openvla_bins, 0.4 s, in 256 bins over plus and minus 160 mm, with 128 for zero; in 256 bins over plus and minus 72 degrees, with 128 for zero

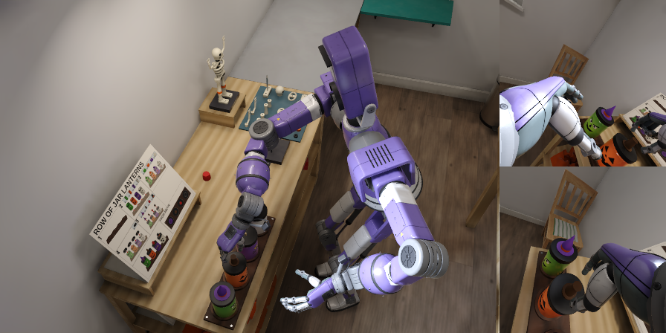R -60 309 1520, 4 63 78, -76 52 -38, 33, tips 15 14 124, 15 80 126, 6 44 74, -10 40 66. L 137 390 1406, -80 -7 60, 47 -70 54, 96, tips 15 9 124, 21 -103 125, 4 -103 125, -12 -103 121. Base. Camera 1552, -6 -64 -77

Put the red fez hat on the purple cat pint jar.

121 87 155 128 128 128 89 128 128 128 128 128 128 128 128 128 128 128 128 128 128 128 128 128 128 255 128 128 128 128 128 128 128 128 128 128 128 128 128 128 128
